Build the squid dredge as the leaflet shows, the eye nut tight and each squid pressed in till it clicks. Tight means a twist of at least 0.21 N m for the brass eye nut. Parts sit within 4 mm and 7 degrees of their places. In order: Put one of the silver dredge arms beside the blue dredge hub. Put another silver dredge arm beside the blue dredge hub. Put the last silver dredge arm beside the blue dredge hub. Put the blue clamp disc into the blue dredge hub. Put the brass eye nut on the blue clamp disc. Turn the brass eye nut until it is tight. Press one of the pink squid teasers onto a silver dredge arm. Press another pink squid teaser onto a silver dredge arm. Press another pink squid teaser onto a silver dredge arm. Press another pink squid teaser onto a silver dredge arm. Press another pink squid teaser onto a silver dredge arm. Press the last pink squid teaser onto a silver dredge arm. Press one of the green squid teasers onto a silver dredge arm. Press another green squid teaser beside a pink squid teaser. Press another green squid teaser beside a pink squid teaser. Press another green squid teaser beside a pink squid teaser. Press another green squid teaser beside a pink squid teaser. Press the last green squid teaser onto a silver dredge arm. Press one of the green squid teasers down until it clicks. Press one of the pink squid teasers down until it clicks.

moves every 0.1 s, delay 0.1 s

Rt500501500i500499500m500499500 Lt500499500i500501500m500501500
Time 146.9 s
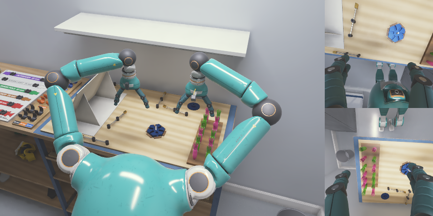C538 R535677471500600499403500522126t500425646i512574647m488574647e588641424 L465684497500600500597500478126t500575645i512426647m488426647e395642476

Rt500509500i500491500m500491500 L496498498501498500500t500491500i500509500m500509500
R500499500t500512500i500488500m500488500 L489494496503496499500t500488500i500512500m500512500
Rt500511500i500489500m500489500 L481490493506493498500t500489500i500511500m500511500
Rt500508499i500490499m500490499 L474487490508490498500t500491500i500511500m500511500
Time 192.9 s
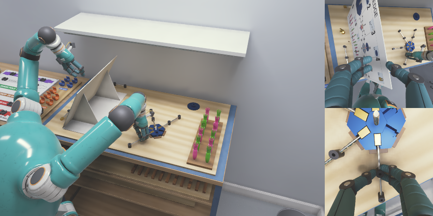C538 R474739496502600497564496424006t500487644i512511646m488511646e464652430 L399664531535591521583480449030t500524646i512477647m488477647e332653560

Rt500510496i500491496m500491496
R500500500t500501500i500499500m500499500
Rt500499500i500501500m500501500
Rt500498499i500503500m500503500
Rt500497500i500504500m500504500
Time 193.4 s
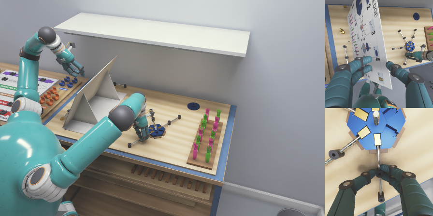C538 R474739496502600496564496424010t500485645i512512647m488512647e464652430 L399664531535591521584480449030t500524646i512477647m488477647e332653560

Rt500497500i500504500m500504500
Rt500497500i500504500
Rt500499500i500504500m500503500
R500497500t500495500i500506500m500506500 L501500501500499500500
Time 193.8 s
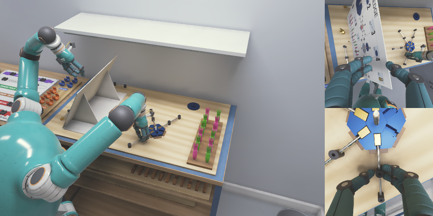C538 R474739496502600496564496424017t500482645i512516647m488516646e464652430 L399664531535591521584480449030t500524646i512477647m488477647e332653560

R500489500t500494500i500507500m500507500 L506501504498494499500
R500479498500498500500 L511503508497488498500
R499470492500492500500 L514503512496482497500
R498466484500484500500e506487476 L516502517495477496500
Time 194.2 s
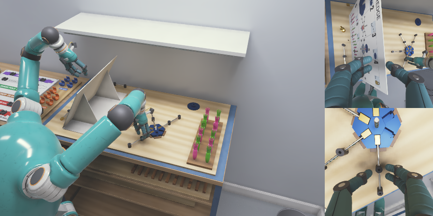C538 R474733496502600496567496425029t500476645i512523647m488522647e464650428 L402665534534591522589476461030t500524646i512477647m488477647e333653560

R498467475500474500500e509486467 L516500523494473495500
R498469468500466500500t500500501e508485461 L513499529494470495500
R497470465500463499500e506486458 L507500535495468495500
R497471464499463499500e506490458 L501506540496468495500
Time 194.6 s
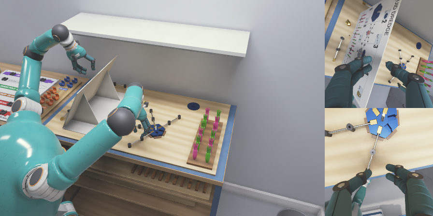C538 R473718484503600498591496459031t500475645i512524647m488523647e467643415 L408665545530591528595468503030t500524646i512477647m488477647e336652560

R497471465499463499500e510499458 L494519543497471494500
R497472465499463499500 L489531543498475495500
R498474465498463499500 L486540540499480496500
R497472465498463498500e506507463 L485544536500485497500
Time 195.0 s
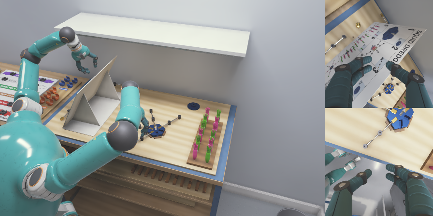C538 R472706469506600501599494514031t500476646i512524647m488523647e470642396 L405675564524591534583462542030t500524646i512477647m488477647e330658562

R497473465498463498500 L484546534500488497500
R498474464498463498500 L485546533499490497500
R497473465498462498500 L484546534498491497500
R497473465498462498500 L485544536498491497500
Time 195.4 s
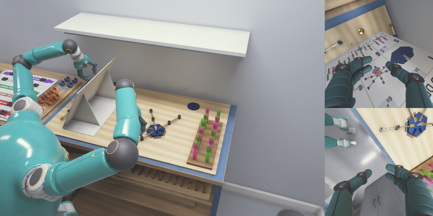C538 R471694453508600503575492565031t500476646i512524647m488523647e472644379 L398695579521590537572460557030t500524646i512477647m488477647e317667561

R497473465497463498500e493502469 L487540541497491497500
R497473465497463497500e491501471 L490536545495491496500
R497473465497463497500e492503473 L495530550493490496500
R497473465497463497500e492505474 L502524554491489496500
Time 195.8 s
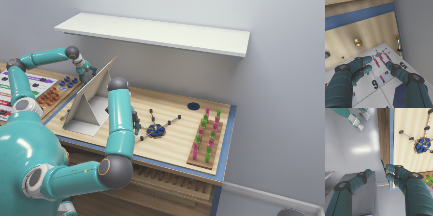C538 R470682438510599505528492596031t500476646i512524647m488523647e469645365 L393712597521592534561461569030t500524646i512477647m488477647e309671559

R498474466496463497500e492505477 L510519555490488496500
R498475467496465496500e493505480 L517516551489488497500
R498477470497468496500e493504482 L524513542489488497500
R499481475497473497500e493502485 L526511532490489498500
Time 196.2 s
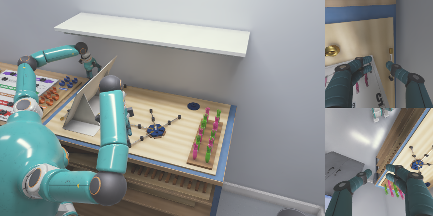C538 R469670423513599507475496597031t500476646i512524647m488523647e466648354 L398720620521595522545471584030t500524646i512477647m488477647e322670564

R499485481497480498500e491498488 L525508521492491499500
R499489487498486499500e491496490 L520505512495493499500e534500503
R499495493499493499500e494498494 L510503505498496499500
R499499498500498500500
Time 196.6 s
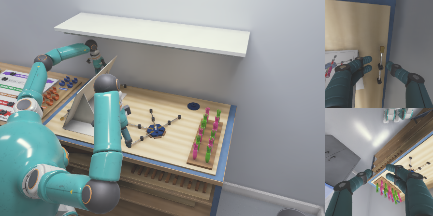C538 R468664415513599508449500586031t500476646i512524647m488523647e462648349 L407724628520597514533480592030t500524646i512477647m488477647e341670567

hold
L501499500
hold
hold
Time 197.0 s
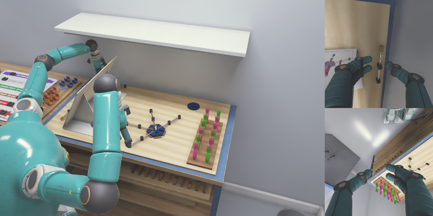C538 R468664415513599508449500586031t500476646i512524647m488523647e461647348 L407724628521597514533479592030t500524646i512477647m488477647e342670567

L506503502501501500500
L512506504
L516508504502500500500
L517510502
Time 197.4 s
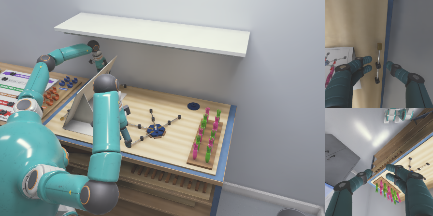C538 R468664415513599508449500586031t500476646i512524647m488523647e461647348 L411725629521597515534478592030t500524646i512477647m488477647e345670568

L516512499
L516513497
L515515496
L512516496
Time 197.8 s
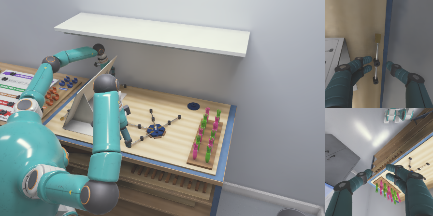C538 R468664415513599508449500586031t500476646i512524647m488523647e461647348 L418731629520597516534477591030t500524646i512477647m488477647e351672568

L508514497500501499500
L504511499
L501506500
hold
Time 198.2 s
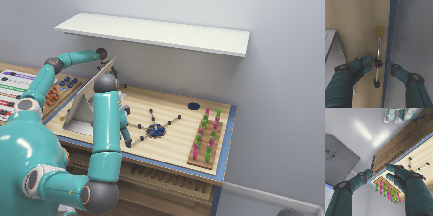C538 R468664415513599508449500586031t500476646i512524647m488523647e461647348 L421736628521596516534477591030t500524646i512477647m488477647e353675568

hold
Lt500496500i500505500m500505500
Lt500495500
Lt500495500i500505500m500506500
Lt500495500i500506500m500506500
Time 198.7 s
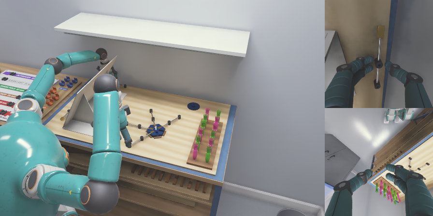C538 R468664415513599508449500586031t500476646i512524647m488523647e461647348 L421736628521596516534477591023t500521645i512480647m488480647e353675568

Lt500495500i500505500m500506500
Lt500495500i500506500m500506500
Lt500495500i500506500m500506500
Lt500499500i500506500m500506500
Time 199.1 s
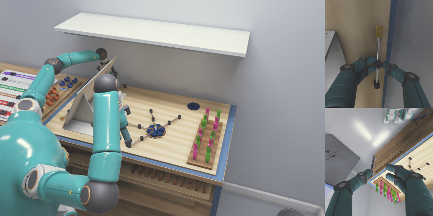C538 R468664415513599508449500586031t500476646i512524647m488523647e461647348 L421736628521596516534477591013t500516646i512486647m488486647e353675568

Lt500495498i500503498m500504498
Lt500486494i500509495m500510495
Lt500478489i500514493m500515492
Lt500477488i500516493m500517492
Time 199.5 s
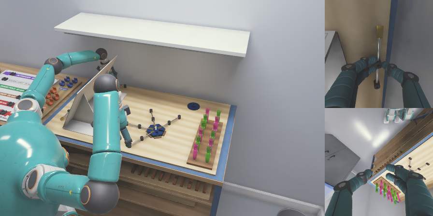C538 R468664415513599508449500586031t500476646i512524647m488523647e461647348 L421736628521596516534477591008t500514645i512488646m488489646e353675568

Lt500479489i500517492m500517492
Lt500480490i500518492
hold
hold
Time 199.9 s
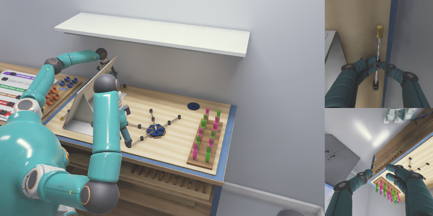C538 R468664415513599508449500586031t500476646i512524647m488523647e461647348 L421736628521596516534477591006t500512644i512488646m488489646e353675568

L498492501
L494484502
L486480504
L478481506
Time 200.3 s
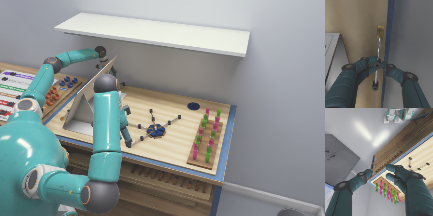C538 R468664415513599508449500586031t500476646i512524647m488523647e461647348 L419732628521596516534477591006t500511644i512489646m488489646e352674568

L474483505
L472486503
L472489501
L475492499
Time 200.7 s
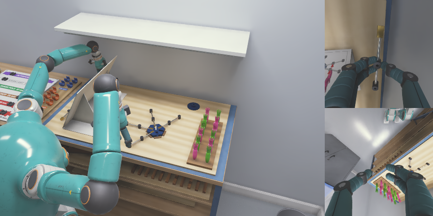C538 R468664415513599508449500586031t500476646i512524647m488523647e461647348 L407725630522596516534477591006t500511644i512489646m488489646e344671568

L485495499
hold
hold
hold
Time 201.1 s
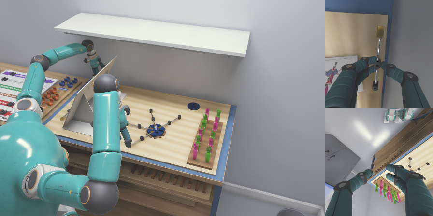C538 R468664415513599508449500586031t500476646i512524647m488523647e461647348 L402723630522596516534477591006t500511644i512489646m488489646e337670567

R502508501500500499500
R505518503501500499500e505511496 Lt500482491m500518492
R509528504502500499500e507518493
R512536505503500499500e504520489
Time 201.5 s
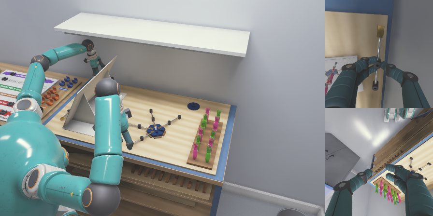C538 R469670416514599509449499586031t500476646i512524647m488523647e462650347 L402723630521596516534477591006t500512644i512489646m488489646e337670567

R514545505504499498500
R516550504505499498500
R518553498505500498500
R520552491506500497500
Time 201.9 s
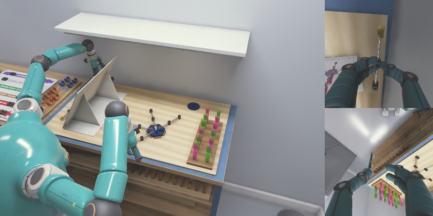C538 R476690418516598515448496585031t500476646i512524647m488523647e463659341 L402724630521596516534477591006t500512644i512489646m488489646e338671567

R522541477507500497500
R524526464508500497500
R523500458507499497500
R520475458506499498500
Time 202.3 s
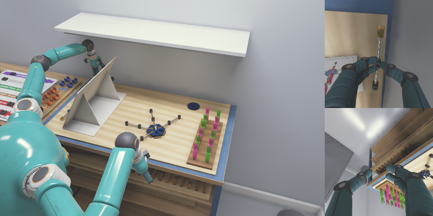C538 R486705407520595525448489585031t500476646i512524647m488523647e452669326 L402724630521596516534477591006t500512644i512489646m488489646e338671567

R517460464505500498500
R515454469504500499500
R515450473504500500500
R514450477503500500500
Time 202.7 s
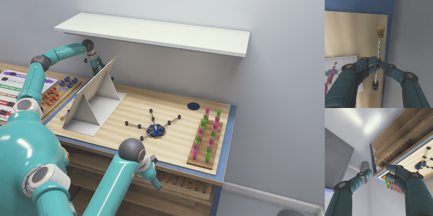C538 R494687392522592533447483583031t500476646i512524647m488523647e444672320 L402724630521596516534477591006t500512644i512489646m488489646e337671567

R511456480502500499500
R509462484502500499500
R508470488502500500500
R506479491501500500500
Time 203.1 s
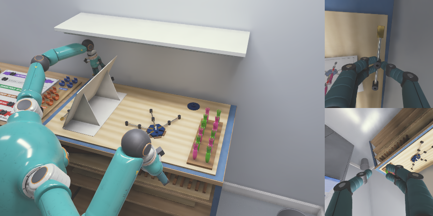C538 R499668383522590537447480582031t500476646i512524647m488523647e448669324 L402724630521596516534477591006t500512644i512489646m488489646e338671567

R503489495
hold
hold
hold
B500499501
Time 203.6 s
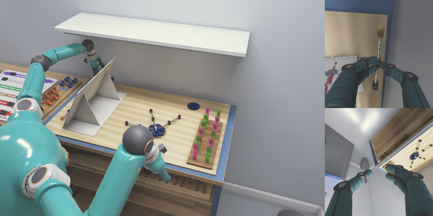C538 R500664382522590537446480582031t500476646i512524647m488523647e450667326 L402724630521596516534477591006t500512644i512489646m488489646e338671567

B501496506
B502493512
Lt500482492i500518491m500519491 B503489518
B504485523
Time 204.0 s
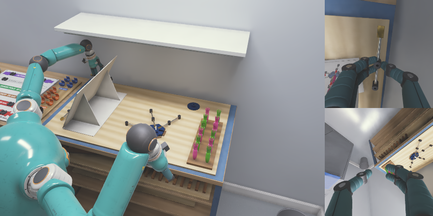C538 R502664384522590537445480581031t500476646i512524647m488523647e453667326 L399724630521596517532477592006t500512644i512489646m488489646e336671566

B506481529
B507478535
B508475540
B508472544
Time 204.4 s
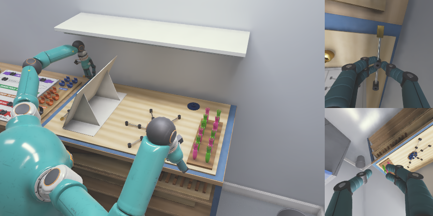C538 R513664392518590539437480575031t500476646i512524647m488523647e468667329 L386724627519596519523477595006t500512644i512489646m488490646e330671558

B509470548
B510468551
B511466554
B512464557
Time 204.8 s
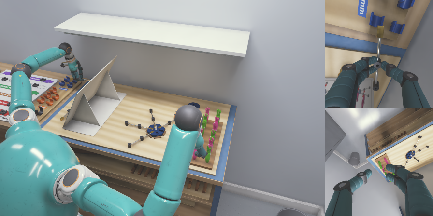C538 R527664406512590542427480565031t500476646i512524647m488523647e491667338 L367724620516596521509477597006t500512644i512489646m488490646e322671544

B512463558
B512463559
B512463560
B512463560
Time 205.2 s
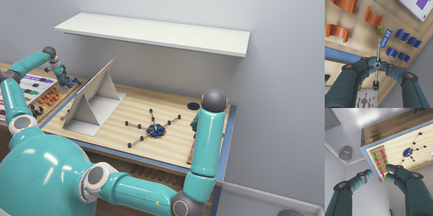C538 R541664426504590543416480551031t500476646i512524647m488523647e518667352 L346723608512596524491477597006t500512644i512489646m488490646e315671525

B512463559
L500500500500500501500 B512464558
L500500500 B511465556
B511467553
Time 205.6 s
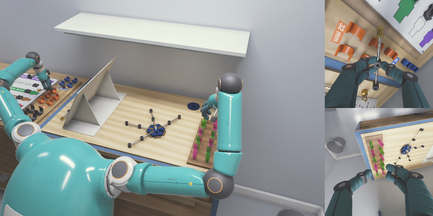C538 R552664449496590543408480535031t500476646i512524647m488523647e542667372 L327723592507596526474477594006t500512644i512489646m488490646e311671505

B510469550
B509471546
B508474542
B507477537
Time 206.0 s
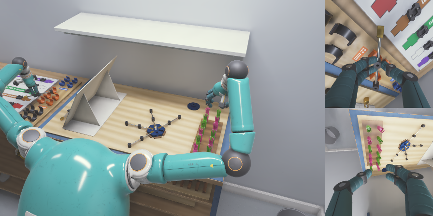C538 R557664469490590542404480521031t500476646i512524647m488523647e560667392 L313724577503596527460477589006t500512644i512489646m488490646e311670488

B506480532
B505483527
B504486521
B503490515
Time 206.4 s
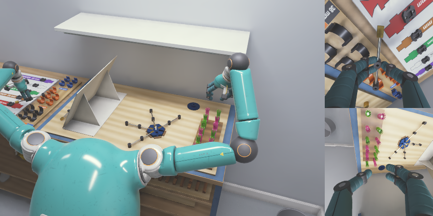C538 R559664481486590541403480512031t500476646i512524647m488523647e569667406 L306723566501596527452477585006t500512644i512489646m488490646e312670477

B501494509
hold
hold
hold
